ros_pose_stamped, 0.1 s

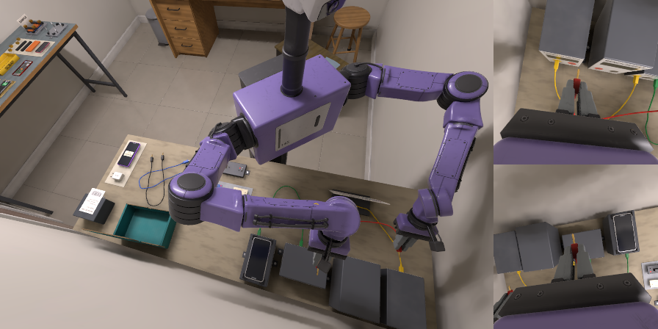R 504 -164 1135, 31 -27 -91, -66 -75 0, 12. L 584 121 1017, 33 -29 -90, -66 -76 0, 12. Base. Camera 482 -302 1851, -44 11 -89, 44 89 -10
right_pose: {position: {x: 0.5043, y: -0.1636, z: 1.1346}, orientation: {x: 0.915, y: -0.342, z: 0.198, w: 0.076}}
right_gripper: {position: 0.0118}
left_pose: {position: {x: 0.5837, y: 0.1214, z: 1.0170}, orientation: {x: 0.913, y: -0.341, z: 0.212, w: 0.080}}
left_gripper: {position: 0.0118}
base: {forward: 0.0000, left: 0.0000, turn_left: 0.000}

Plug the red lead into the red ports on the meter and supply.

right_pose: {position: {x: 0.5108, y: -0.1482, z: 1.1004}, orientation: {x: 0.915, y: -0.343, z: 0.202, w: 0.074}}
right_gripper: {position: 0.0000}
left_pose: {position: {x: 0.5937, y: 0.1292, z: 0.9708}, orientation: {x: 0.913, y: -0.342, z: 0.208, w: 0.078}}
left_gripper: {position: 0.0000}
base: {forward: 0.0000, left: 0.0000, turn_left: 0.001}
